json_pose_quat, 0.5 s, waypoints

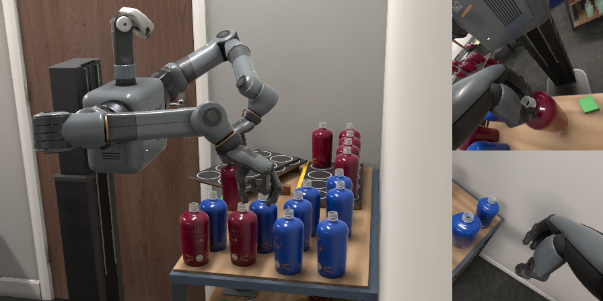R 522 -409 275, 0 0 -100, 100 0 0, 40, tips 17 18 124, 26 75 125, 6 75 124, -13 40 67. L 356 87 206, 0 0 -100, 87 50 0, 16, tips 16 -31 123, 25 -64 124, 6 -63 124, -13 -41 57. Base. Camera 755 -1728 803, -22 93 -29, 98 22 -3
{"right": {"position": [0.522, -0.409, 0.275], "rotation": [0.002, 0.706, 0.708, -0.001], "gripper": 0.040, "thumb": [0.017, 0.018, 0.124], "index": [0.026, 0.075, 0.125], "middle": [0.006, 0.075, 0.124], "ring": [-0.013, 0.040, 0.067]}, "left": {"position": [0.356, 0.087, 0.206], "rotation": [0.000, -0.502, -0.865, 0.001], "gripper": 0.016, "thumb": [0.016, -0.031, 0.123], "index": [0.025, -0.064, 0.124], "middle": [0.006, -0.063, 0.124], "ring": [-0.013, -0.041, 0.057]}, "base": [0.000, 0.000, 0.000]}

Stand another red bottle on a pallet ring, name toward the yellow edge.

{"right": {"middle": [0.006, 0.076, 0.125]}, "left": {"position": [0.368, 0.102, 0.216], "rotation": [0.001, -0.443, -0.896, 0.001], "gripper": 0.002, "thumb": [0.019, -0.054, 0.115], "index": [0.024, -0.053, 0.120], "middle": [0.006, -0.048, 0.118]}, "base": [0.000, 0.000, 0.001]}
